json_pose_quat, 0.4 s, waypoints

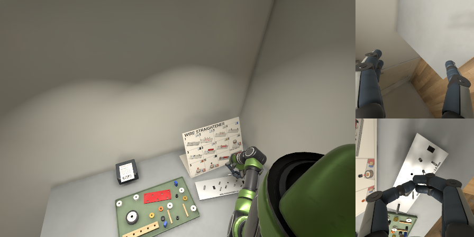R 409 -607 905, -2 -4 -100, -97 -23 3, 0, tips 0 -7 129, 12 5 129, -12 8 131. L 401 276 1037, 73 13 -67, -66 -12 -74, 126, tips 0 75 145, 12 -74 147, -12 -74 147. Base. Camera 105 -46 1771, 67 -39 -63, -51 -86 0
{"right": {"position": [0.409, -0.607, 0.905], "rotation": [0.023, 0.783, -0.621, 0.004], "gripper": 0.000, "thumb": [0.000, -0.007, 0.129], "index": [0.012, 0.005, 0.129], "middle": [-0.012, 0.008, 0.131]}, "left": {"position": [0.401, 0.276, 1.037], "rotation": [0.310, -0.699, 0.589, -0.261], "gripper": 0.126, "thumb": [0.000, 0.075, 0.145], "index": [0.012, -0.074, 0.147], "middle": [-0.012, -0.074, 0.147]}, "base": [0.000, 0.000, 0.000]}

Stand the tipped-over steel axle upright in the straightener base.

{"right": {"position": [0.409, -0.605, 0.887], "rotation": [0.251, 0.752, -0.606, 0.061], "thumb": [0.000, -0.006, 0.128], "middle": [-0.012, 0.003, 0.128]}, "left": {"rotation": [0.309, -0.700, 0.589, -0.262]}}
